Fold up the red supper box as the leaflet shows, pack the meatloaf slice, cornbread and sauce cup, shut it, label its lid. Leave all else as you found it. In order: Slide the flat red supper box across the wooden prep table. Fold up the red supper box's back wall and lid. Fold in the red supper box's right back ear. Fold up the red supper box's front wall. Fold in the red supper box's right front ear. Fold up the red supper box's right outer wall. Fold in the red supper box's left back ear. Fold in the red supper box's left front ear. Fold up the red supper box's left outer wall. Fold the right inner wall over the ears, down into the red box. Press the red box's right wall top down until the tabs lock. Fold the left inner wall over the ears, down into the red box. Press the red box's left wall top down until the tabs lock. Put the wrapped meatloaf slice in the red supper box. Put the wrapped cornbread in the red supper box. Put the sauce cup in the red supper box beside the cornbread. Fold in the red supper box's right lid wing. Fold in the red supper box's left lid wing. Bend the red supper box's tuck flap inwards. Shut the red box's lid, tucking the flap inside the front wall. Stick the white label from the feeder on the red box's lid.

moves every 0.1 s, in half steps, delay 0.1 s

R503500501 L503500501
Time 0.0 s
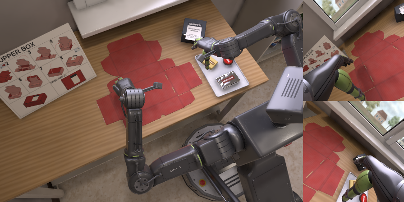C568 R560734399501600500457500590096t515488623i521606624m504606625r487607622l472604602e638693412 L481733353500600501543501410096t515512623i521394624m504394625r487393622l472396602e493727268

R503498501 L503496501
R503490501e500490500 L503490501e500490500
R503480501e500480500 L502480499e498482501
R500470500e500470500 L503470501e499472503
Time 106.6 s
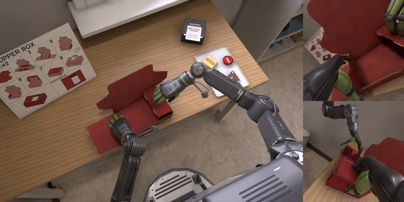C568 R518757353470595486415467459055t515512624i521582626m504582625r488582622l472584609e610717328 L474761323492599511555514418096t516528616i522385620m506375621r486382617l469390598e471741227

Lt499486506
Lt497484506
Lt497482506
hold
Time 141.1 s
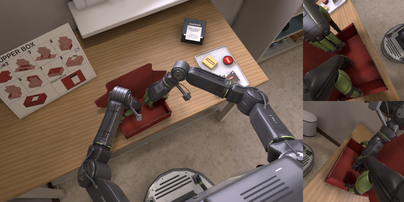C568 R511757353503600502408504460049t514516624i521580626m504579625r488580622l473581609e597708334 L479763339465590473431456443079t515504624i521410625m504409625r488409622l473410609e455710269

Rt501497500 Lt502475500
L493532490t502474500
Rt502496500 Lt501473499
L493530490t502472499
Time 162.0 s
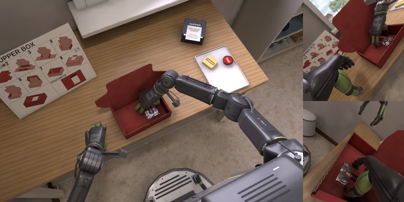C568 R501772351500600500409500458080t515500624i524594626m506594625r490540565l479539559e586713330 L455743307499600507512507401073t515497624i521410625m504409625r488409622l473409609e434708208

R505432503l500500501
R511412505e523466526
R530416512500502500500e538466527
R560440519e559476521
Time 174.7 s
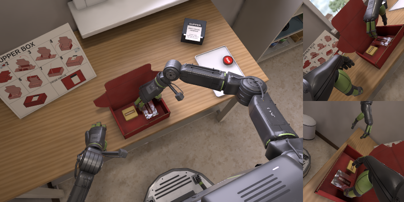C568 R507750352500600500409500458078t515500625i524593626m506594626r490540565l479539559e598697340 L455743307499600507512507401073t515497624i521410625m504409625r488409622l473409609e434709208

R601494545500512500500
R602494545500516500500
R601494549500524500500
R600498551498532499500
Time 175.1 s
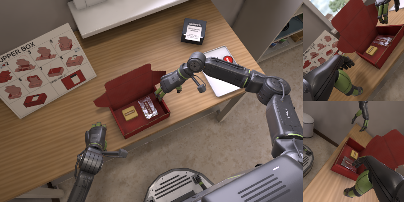C568 R529749363500600500404500471078t515500625i524593626m506593626r490540566l479539559e618696338 L455743307499600507512507401073t515497624i521410625m504409625r488409622l473409609e434709208

R597498552500536500500e576482483
R595498551501536498500e573478481
R589498550501536498500e562482480
R577500547500536500500e551486480
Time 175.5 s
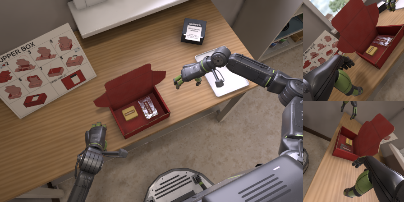C568 R550749374500600500400500498078t515500625i524593626m506593626r490540566l479539559e634692334 L455743307499600507512507401073t515497624i521410625m504409625r488409622l473409609e434709208

R565498546500536500500
R559500545500538500500
R557502544500538500500
R557502544500538500500
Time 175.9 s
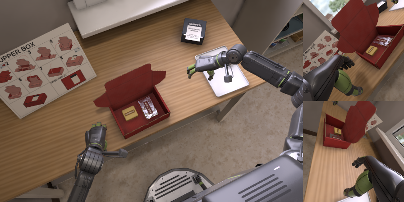C568 R563749384500600500403500526078t515500625i524593626m506593626r490540566l479539559e641690330 L455743307499600507512507401073t515497624i521410625m504409625r488409622l473409609e434709208

R556500546500538500500
R555500543501538498500
R555500543503538499500
R557500544502538501500
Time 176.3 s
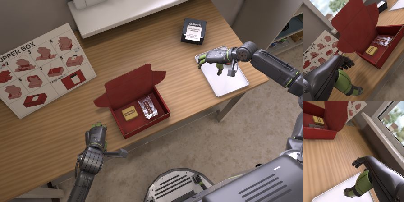C568 R575749395500600500415500553078t515500625i524593626m506593626r490540566l479539559e646688328 L455743307499600507512507401073t515497624i521410625m504409625r488409622l473409609e434709208

R555500543500538500500
R555502543501538498500
R555500543501538498500e504488500
R557500544500538500500
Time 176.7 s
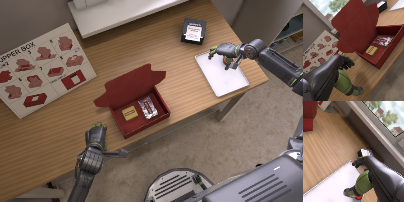C568 R588749404500600499434501575078t515500625i524593626m506593626r490540566l479539559e647687327 L455743307499600507512507401073t515497624i521410625m504409625r488409622l473409609e434708208

R554500545502538501500
R553502542503538499500
R555500543501538498500
R551498542500536500500
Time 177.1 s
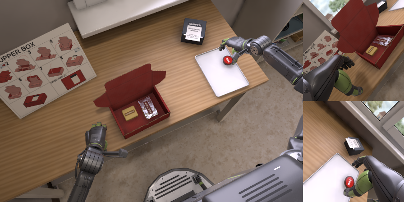C568 R600749415500600500459500591078t515500625i524593626m506593626r490540566l479539559e646687328 L455743307499600507512507401073t515497624i521410625m504409625r488409622l473409609e434708208

R531500523500522500500
hold
hold
R499498497
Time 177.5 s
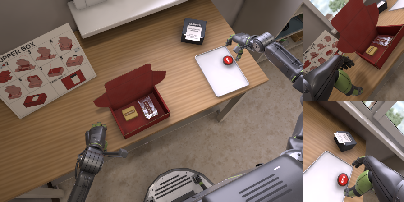C568 R604750418500600500468500595078t515500625i524593626m506593626r490540566l479539559e645687329 L455743307499600507512507401073t515497624i521410625m504409625r488409622l473409609e434708208

hold
hold
R500546504500488500500t500502500m500499500
R501592507500480500500t500507501i500498500m500497500r500501498l500501498
R501598503500484500500t500502500i500501500m500499500r500501500l501500500
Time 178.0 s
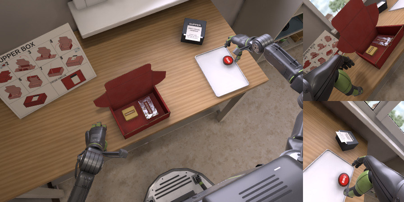C568 R604759419500600499460501592075t515502625i524593626m506592626r490540566l479539559e641691330 L455743307499600507513507401073t515497624i521410625m504409625r488409622l473409609e434708208

R500574500t500505500i500498500m500497500r500500499l500500499
R501554498t500497500i500500499m500501500r500500501l500500501
R501536498t500497500
R501516498i500501500
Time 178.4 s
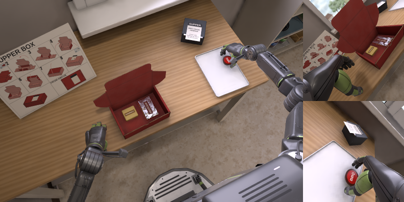C568 R604773419500600500458500591075t515502625i524592625m506592626r490541566l478539559e636698331 L455743307499600507512507401073t515497624i521410625m504409625r488409622l473409609e434708208

hold
R501500498
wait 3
Rt500503500i500496500m500495500
hold
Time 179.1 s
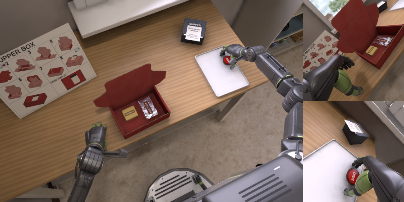C568 R604773419500600500458500591075t515502625i524592626m506592626r490541566l478539559e635698331 L455743307499600507512507401073t515497624i521410625m504409625r488409622l473409609e434708208

Ri500496500m500495500
Rt500502500i500496500m500495500
Rt500502500i500496500m500495500
Rt500502500i500496500m500495500
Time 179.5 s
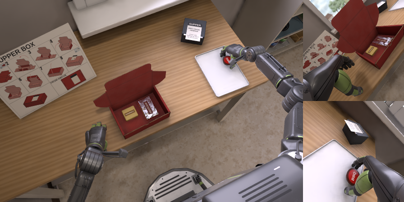C568 R604773419500600500458500591065t515505625i524586626m506585626r490541566l478539559e635698331 L455743307499600507512507401073t515497624i521410625m504409625r488409622l473409609e434708208

Rt500502500i500496500m500495500
Rt500503500i500496500m500495500
Ri500496500m500495500
Rt500503500i500495500m500495500
